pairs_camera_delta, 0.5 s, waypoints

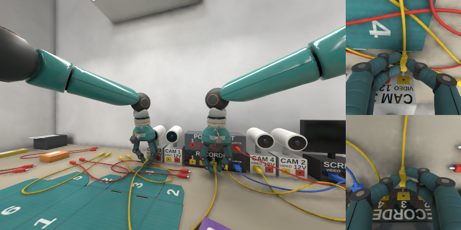R 146 182 401, 3 99 15, -98 -1 20, 6, tips 0 -13 145, 12 11 146, -12 10 146. L -109 183 472, 5 98 19, -97 0 26, 6, tips 0 12 145, 12 -11 146, -12 -11 146. Base. Head 7 0. Camera 1062, 0 -100 0

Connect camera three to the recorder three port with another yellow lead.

R: position x=+2 y=-1 z=+9 rotation rx=+0.0 ry=+0.0 rz=+0.5 grip=-6 thumb thumb_x=+0 thumb_y=+19 thumb_z=-9 index index_x=+0 index_y=-15 index_z=-6 middle middle_x=+0 middle_y=-15 middle_z=-7 | L: position x=+1 y=-2 z=+7 rotation rx=+0.5 ry=+0.0 rz=-0.5 grip=-6 thumb thumb_x=+0 thumb_y=-18 thumb_z=-8 index index_x=+0 index_y=+16 index_z=-7 middle middle_x=+0 middle_y=+16 middle_z=-7 | base forward=+0 left=+0 turn_left=+0.0
